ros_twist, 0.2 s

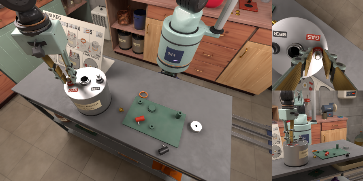R 723 -378 206, 0 0 -100, 46 -89 0, 30. Camera 960 50 671, -53 -22 -82, -40 92 1

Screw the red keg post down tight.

twist: {linear: {x: 0.000, y: 0.000, z: 0.000}, angular: {x: 0.00, y: 0.00, z: 1.50}}
gripper: {position: 0.030}
